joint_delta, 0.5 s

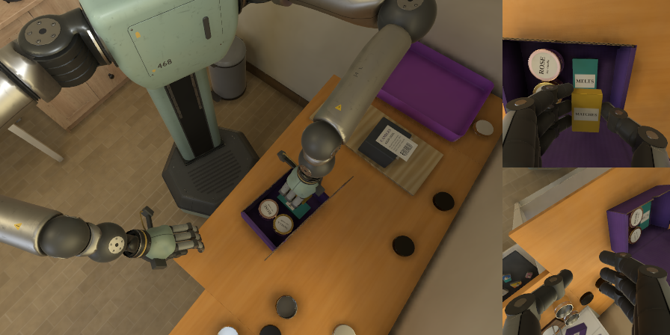R joints 89 72 -99 121 -51 4 52, 489 -217 163, 22 49 -84, 0 86 50, 34, tips 0 -26 145, 23 25 147, 0 25 146, -23 25 147. L joints 103 27 -113 104 -71 7 86, 506 121 139, 0 0 -100, -17 99 1, 32, tips 0 26 145, 23 -25 147, 0 -24 146, -23 -23 146. Torso joints 783. Base. Camera 646 -127 957, -31 19 -93, 51 86 0

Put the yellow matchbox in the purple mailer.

R500500500500501500500501t500500500i500500500m500500500r500500500 L497428497431511524454485t500491497i500505499m500504499r500504499 B491494550
